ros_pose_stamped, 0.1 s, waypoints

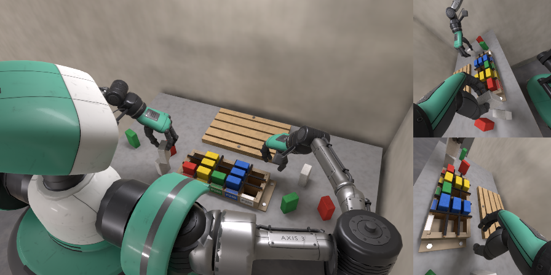R 456 -276 103, 0 -1 -100, 50 87 -1, 38, tips 15 21 124, 24 74 126, 6 73 125, -10 40 66, -21 39 60. L 352 67 163, -1 1 -100, -25 97 1, 20, tips 15 -29 124, 24 -64 125, 6 -65 125, -10 -41 57, -22 -40 52. Base. Camera -146 -391 882, 59 34 -73, 42 -90 -8
right_pose: {position: {x: 0.4565, y: -0.2756, z: 0.1033}, orientation: {x: 0.257, y: 0.967, z: -0.004, w: 0.002}}
right_gripper: {position: 0.0376}
right_thumb: {thumb_x: 0.0148, thumb_y: 0.0209, thumb_z: 0.1243}
right_index: {index_x: 0.0237, index_y: 0.0736, index_z: 0.1256}
right_middle: {middle_x: 0.0065, middle_y: 0.0735, middle_z: 0.1254}
right_ring: {ring_x: -0.0100, ring_y: 0.0402, ring_z: 0.0659}
right_little: {little_x: -0.0215, little_y: 0.0391, little_z: 0.0596}
left_pose: {position: {x: 0.3520, y: 0.0667, z: 0.1627}, orientation: {x: 0.128, y: -0.992, z: -0.006, w: 0.002}}
left_gripper: {position: 0.0205}
left_thumb: {thumb_x: 0.0152, thumb_y: -0.0293, thumb_z: 0.1240}
left_index: {index_x: 0.0238, index_y: -0.0645, index_z: 0.1252}
left_middle: {middle_x: 0.0064, middle_y: -0.0650, middle_z: 0.1248}
left_ring: {ring_x: -0.0097, ring_y: -0.0413, ring_z: 0.0569}
left_little: {little_x: -0.0216, little_y: -0.0403, little_z: 0.0519}
base: {forward: 0.0000, left: 0.0000, turn_left: 0.000}

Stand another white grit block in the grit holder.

right_pose: {position: {x: 0.4793, y: -0.3345, z: 0.0980}, orientation: {x: 0.133, y: 0.991, z: -0.004, w: 0.003}}
right_gripper: {position: 0.0378}
right_thumb: {thumb_x: 0.0149, thumb_y: 0.0210, thumb_z: 0.1243}
right_index: {index_x: 0.0237, index_y: 0.0741, index_z: 0.1256}
right_middle: {middle_x: 0.0064, middle_y: 0.0736, middle_z: 0.1254}
right_ring: {ring_x: -0.0101, ring_y: 0.0402, ring_z: 0.0661}
right_little: {little_x: -0.0206, little_y: 0.0394, little_z: 0.0591}
left_pose: {position: {x: 0.3544, y: 0.0019, z: 0.1614}, orientation: {x: 0.269, y: -0.963, z: -0.002, w: 0.002}}
left_gripper: {position: 0.0060}
left_thumb: {thumb_x: 0.0162, thumb_y: -0.0410, thumb_z: 0.1210}
left_index: {index_x: 0.0228, index_y: -0.0577, index_z: 0.1233}
left_middle: {middle_x: 0.0065, middle_y: -0.0600, middle_z: 0.1230}
left_ring: {ring_x: -0.0106, ring_y: -0.0421, ring_z: 0.0561}
left_little: {little_x: -0.0212, little_y: -0.0402, little_z: 0.0519}
base: {forward: -0.0006, left: 0.0001, turn_left: 0.001}
